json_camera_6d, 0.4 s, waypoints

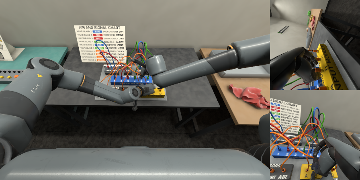R 40 -91 646, -36 48 80, 39 -70 60, 0, tips 17 37 107, 24 51 109, 6 45 63, -14 42 56. L 83 -2 737, 0 -11 99, -98 20 2, 26, tips 17 -25 124, 25 -68 124, 6 -68 124, -14 -68 121. Base. Head 0 57. Camera 713, 0 -54 -84
{"right": {"position": [0.040, -0.091, 0.646], "rotation": [-0.848, -0.525, -0.069, 0.387, -0.704, 0.595], "gripper": 0.000, "thumb": [0.017, 0.037, 0.107], "index": [0.024, 0.051, 0.109], "middle": [0.006, 0.045, 0.063], "ring": [-0.014, 0.042, 0.056]}, "left": {"position": [0.083, -0.002, 0.737], "rotation": [0.204, 0.973, 0.108, -0.979, 0.203, 0.023], "gripper": 0.026, "thumb": [0.017, -0.025, 0.124], "index": [0.025, -0.068, 0.124], "middle": [0.006, -0.068, 0.124], "ring": [-0.014, -0.068, 0.121]}, "base": [0.000, 0.000, 0.000], "head": [-0.001, 0.999]}

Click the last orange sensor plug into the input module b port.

{"right": {"position": [0.040, -0.091, 0.646], "rotation": [-0.848, -0.525, -0.069, 0.387, -0.704, 0.596], "gripper": 0.000, "thumb": [0.018, 0.043, 0.105], "index": [0.023, 0.045, 0.105], "middle": [0.006, 0.045, 0.063], "ring": [-0.013, 0.042, 0.056]}, "left": {"position": [0.079, -0.004, 0.745], "rotation": [0.171, 0.982, 0.084, -0.984, 0.174, -0.037], "gripper": 0.027, "thumb": [0.017, -0.025, 0.124], "index": [0.025, -0.068, 0.124], "middle": [0.006, -0.069, 0.124], "ring": [-0.014, -0.067, 0.121]}, "base": [0.000, 0.000, 0.000], "head": [0.000, 0.999]}
